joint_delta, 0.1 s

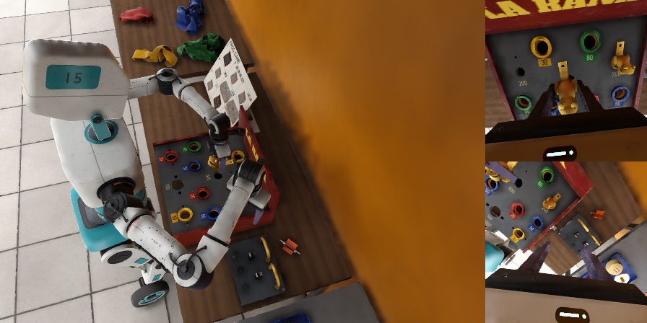R joints 121 69 -97 104 -74 108 7, 400 -371 328, 0 0 -100, 50 -87 0, 80. L joints 88 0 -86 77 -92 94 70, 447 -65 175, 0 0 -100, -12 -99 0, 55. Torso joints 358. Base. Camera 103 -795 1400, 30 47 -83, 89 -45 6

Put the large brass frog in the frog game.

R500501500501501500500500 L477484482488480473479490 B500500500
